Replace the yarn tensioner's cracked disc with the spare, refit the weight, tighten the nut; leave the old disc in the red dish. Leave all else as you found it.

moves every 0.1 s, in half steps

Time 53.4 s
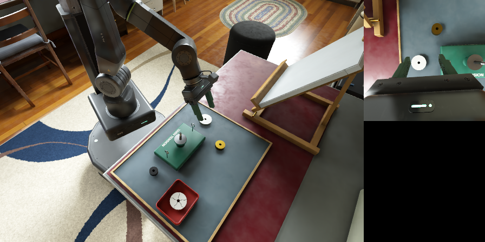C552 R525648374537589473441500419068e436543421

R517558546500486500500
R507550519502490500500
R501530504
hold
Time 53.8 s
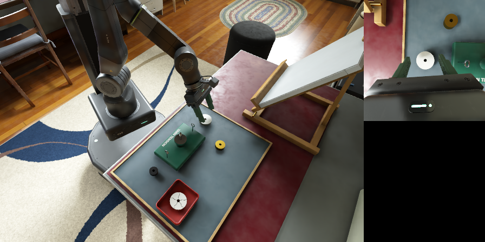C552 R526656378538589476446500416068e442544420

R500502500
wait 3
R500502498
R500504498
hold
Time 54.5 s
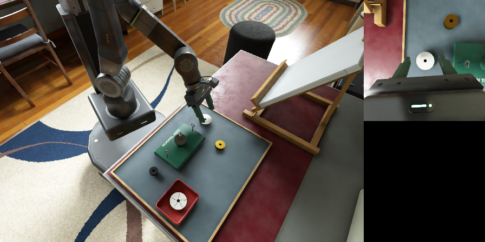C552 R527657378538589476446500416068e442544420

hold
hold
R498520500
R498538500
R500542500
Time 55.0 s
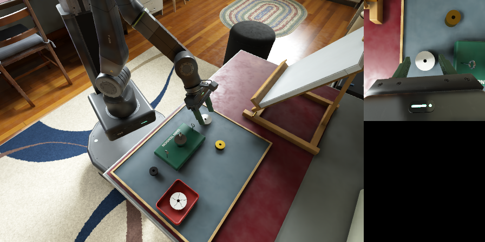C552 R526661378538589476446500416068e446544419

R500532500
R498520500
hold
hold
R500502500500500500476
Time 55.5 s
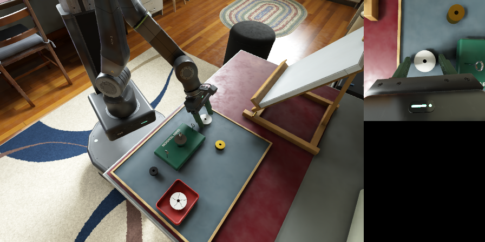C552 R526665378538589476446500416068e449545418

hold
hold
hold
hold
hold
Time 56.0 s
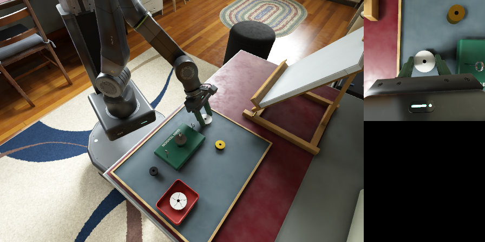C552 R526665378538589476446500416051e450545418

R498502500500500498493
R498502500500500498504
hold
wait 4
R497472496500506500500
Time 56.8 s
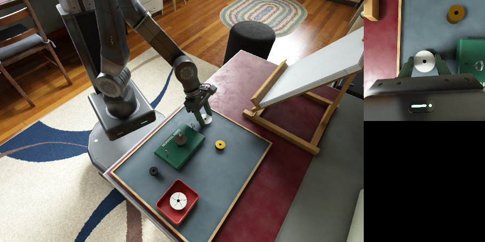C552 R526665378539589476446500416051e449545418

R493440491500510500500
R480416479500516500500
R468410463500520500500
R453418445500522500500
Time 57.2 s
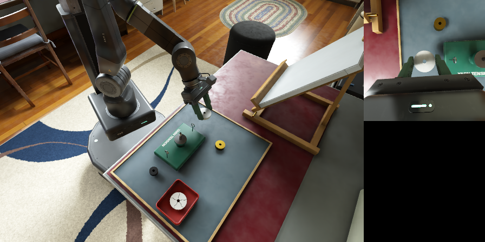C552 R524651374536589473439500421051e435543421

R443432432500524500500
R435450421498524502500
R430464418498522502500
R433484419498522500500
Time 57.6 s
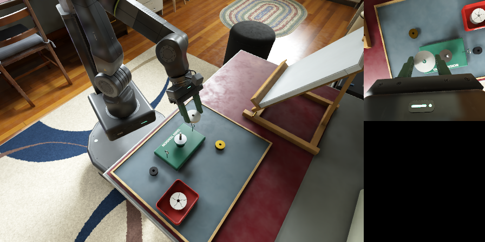C552 R510637358531589467426501433051e425543424

R438502425498520500500
R458520450498514500500
R480530475500508502500
R494524491
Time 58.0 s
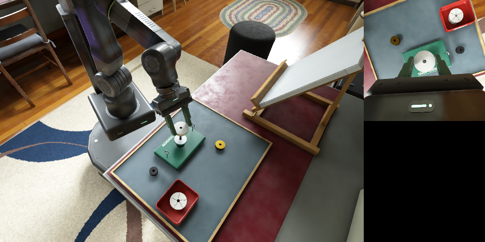C552 R501639347527589463419500441051e427542423

hold
hold
hold
R500504500
hold
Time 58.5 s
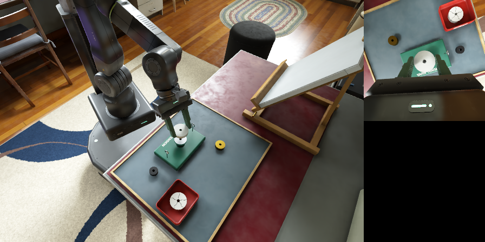C552 R501640346526589464419500442051e428542423

R500508500
R500510500
R498512500
R498512500
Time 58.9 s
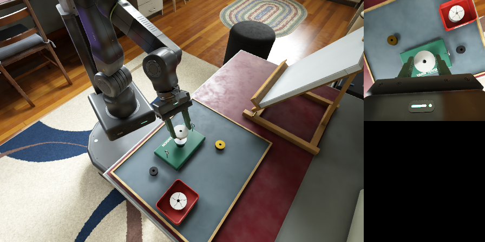C552 R501642346526589464419500441051e429542422

R500514500
R500514500
R500514500
R498512500
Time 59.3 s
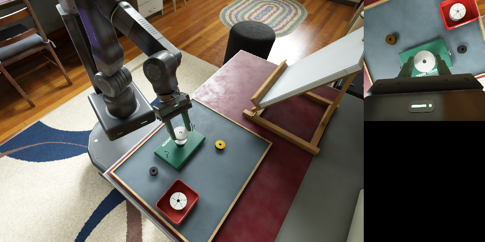C552 R501644346526589463419500442051e430543421

R500512500
R500512502
R500514502
R500512500
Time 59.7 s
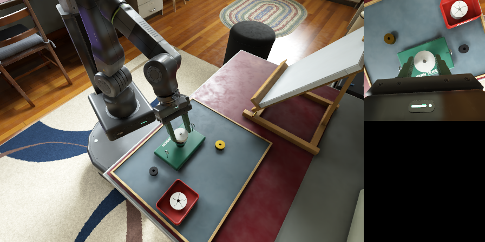C552 R501646346526589463419500442051e432543420

R500512500
R498512500
R498514500
R500514500
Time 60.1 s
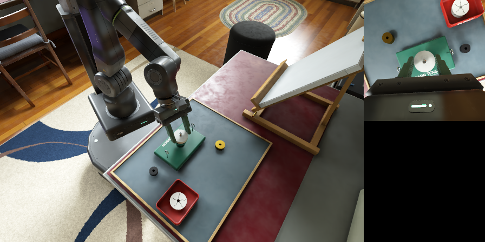C552 R501648346526589463419500442051e433543420

R500514500
R500512500
R500510500
hold
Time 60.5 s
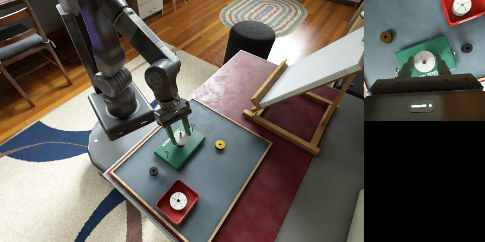C552 R501651346526589463419500442051e435543419

hold
R498502500500500500510
hold
hold
hold
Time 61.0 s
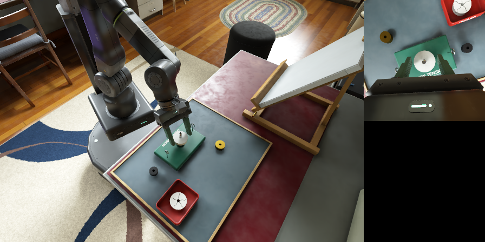C552 R500651346526589463419500442061e434543419

hold
hold
R500474500
R502446500500500500493
R510442502498498498500
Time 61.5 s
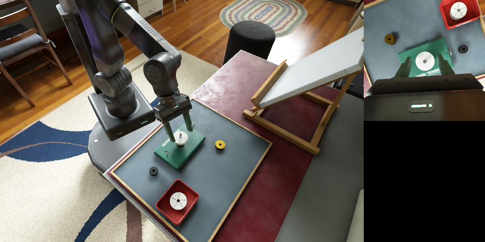C552 R501644346527589463419500441061e431543421

R527460502498496500500
R559486501500492500500
R589510498500488500500
R603530500500486498500
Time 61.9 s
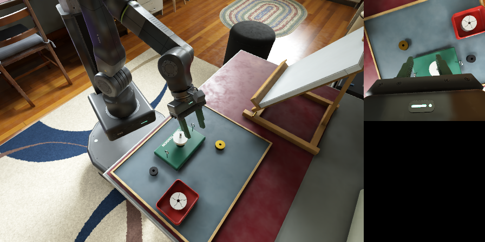C552 R515642346529589464423499436054e435543419

R604540502500484498500
R599550501500484498500
R589556500500486498500
R559554501500488498500
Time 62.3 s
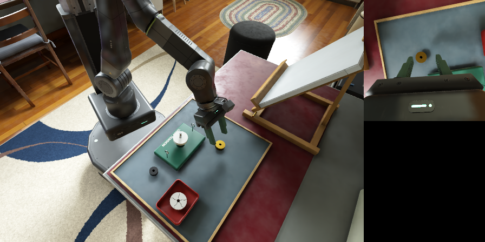C552 R535652347533589468430500428054e454546411

R529544502
R508524501500496498500
R502510502
R498502500
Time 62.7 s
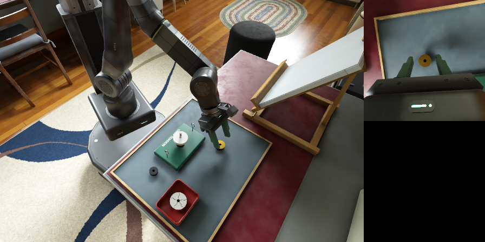C552 R537657347534589469432500426054e460548409

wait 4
R498500500
hold
hold
hold
R498520502
R498538502
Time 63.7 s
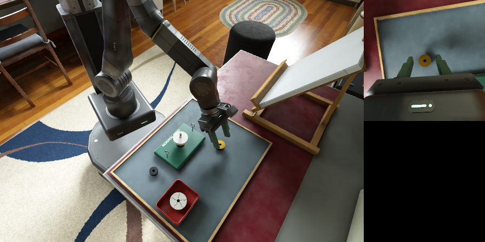C552 R537657347535588469432500426054e460549408

R498542502
R498532502
R498518500
hold
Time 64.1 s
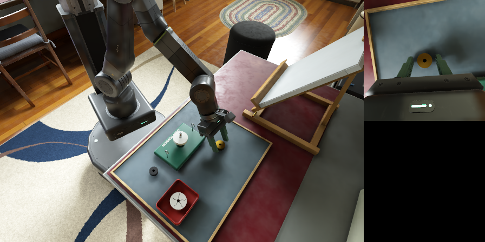C552 R537664347534589469432500426054e464550406

hold
R498500502500500500473
hold
R500502500
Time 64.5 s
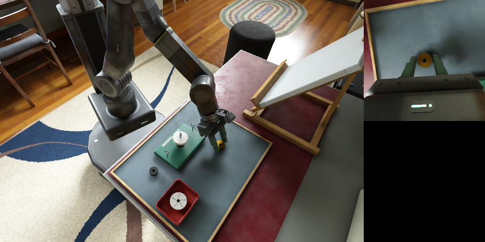C552 R537664347534589469432500426034e464550406

hold
hold
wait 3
R492476499498504500500
R480450499498506500500
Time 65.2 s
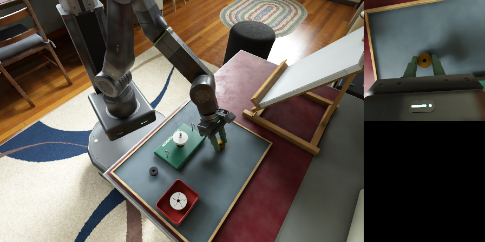C552 R537663347534589468432500427034e463550407

R458430501500508500500
R438428502500512500500
R421430500500512500500
R415438499500512500500
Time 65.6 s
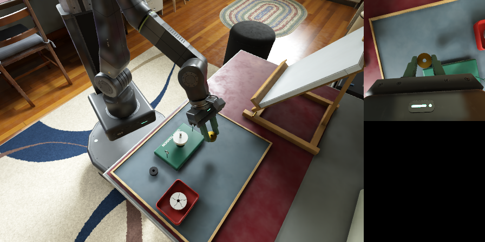C552 R525648347532588465426500432034e447545414

R411446500500514500500
R409454500500514500500
R415468501500512500500
R427484501500510502500
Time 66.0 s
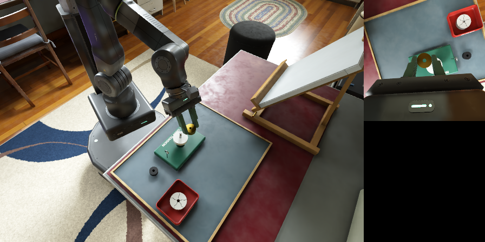C552 R506637347529588463420501439034e429542422

R453506499
R480520499500502500500
R494520499500502500500
hold
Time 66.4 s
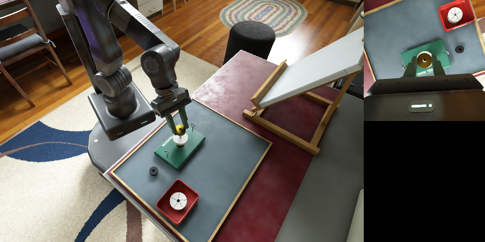C552 R500639347527588462419500442034e427542424

hold
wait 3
R502502500
hold
hold
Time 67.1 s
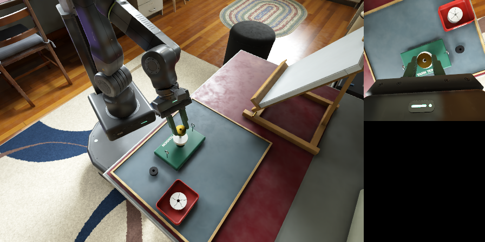C552 R500640347527589462419500442034e427542423

hold
R498504500
R500506500
R500508500
R500510500
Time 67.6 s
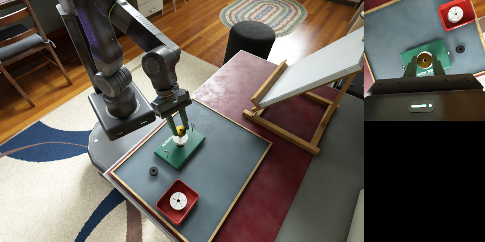C552 R500641347527589462419500442034e427542423

R498512500
R498512500
R500512500
R500512500
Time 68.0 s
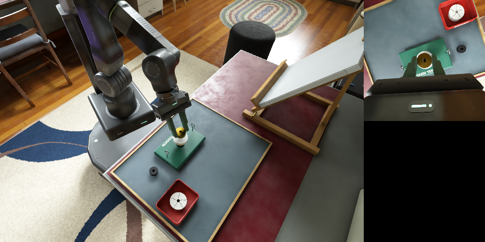C552 R500643347527589462419500442034e429542422

R500512500
R500512500
R500512500
R498512500
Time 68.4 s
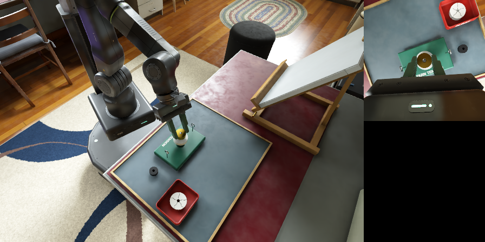C552 R500645347527588462419500442034e430543422

R498514500
R498520500
R500502500500500500500
hold
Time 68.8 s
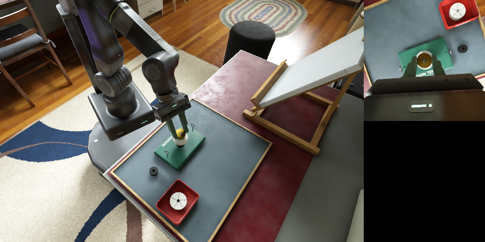C552 R500645347528588461419500442034e430542422

hold
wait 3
R498502500
R498504500500500502500
hold
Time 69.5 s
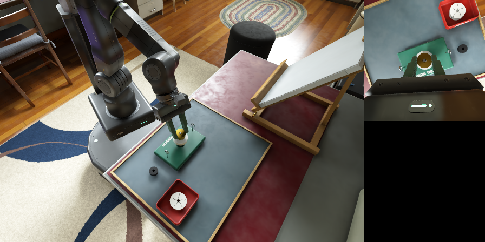C552 R500645347527588462419500442034e430543422

hold
R498502500
R498504500
R500506500
R500508500
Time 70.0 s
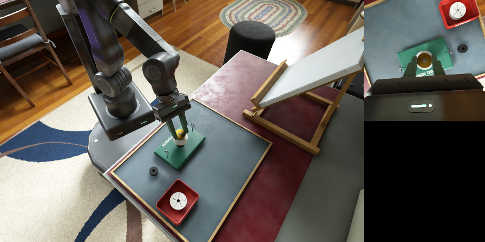C552 R500646347527588462419500442034e430543421

R500508502
R500508502
R500508500
hold
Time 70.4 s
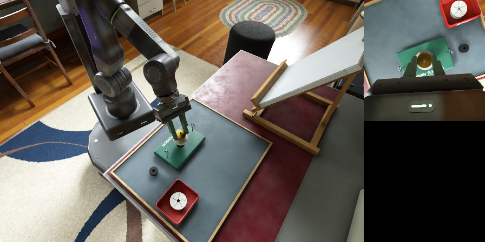C552 R500647347527588462419500442034e431543421

R500504500
hold
hold
R498502500500500498512
hold
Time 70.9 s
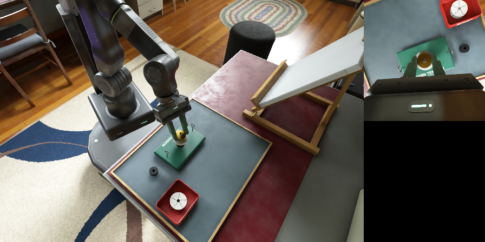C552 R500647347527588462419500442034e431543421

R500500500500500500500
hold
hold
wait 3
R498482500
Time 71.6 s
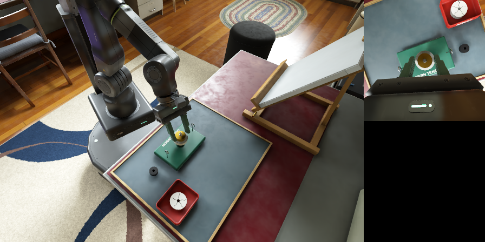C552 R500647347527588462419500442046e431543421

R498462498502502500503
R491458491506506501500
R481468481511512504500
R468482466515518506500
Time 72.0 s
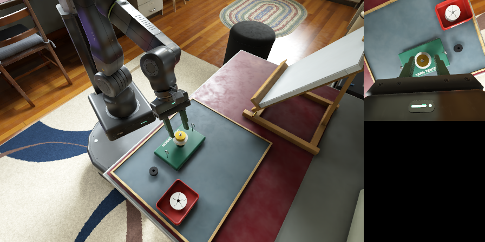C552 R498639345525590464416501446046e428542423

R456496454519524507500
R451506449522526509500
R451514449524526508500
R452522451522524509500
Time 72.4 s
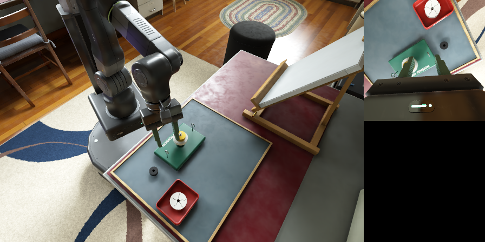C552 R489639335514596476408504462049e434543417

R454530453522524509500
R457538456522526509500
R462546462522526509500
R471554472520524509500
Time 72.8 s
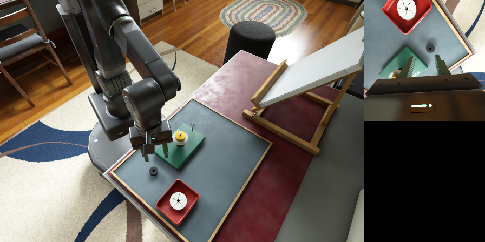C552 R480647325505599490402503480049e442545404

R481556483517522507500
R489548492513516504500
R494536499507508503500
R498520502
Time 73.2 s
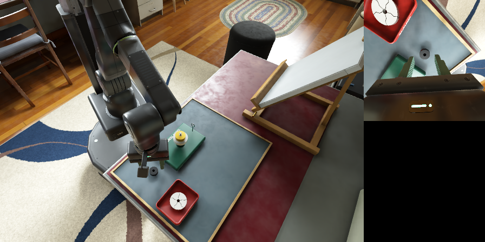C552 R477657322500600500400500492049e447548394

hold
hold
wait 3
R498500502
hold
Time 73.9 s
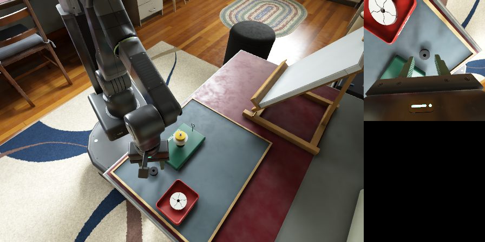C552 R477657323500600500400500492049e448548394

hold
hold
R498520500
R498538500
R498542502
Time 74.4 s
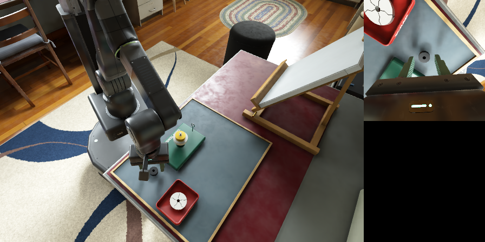C552 R477662323500600500400500492049e449549392

R500532502
R500518502
hold
hold
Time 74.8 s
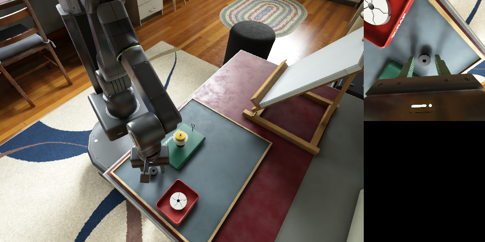C552 R477665323500600500400500492049e450550390

R500500500500502500468
hold
hold
R498502502
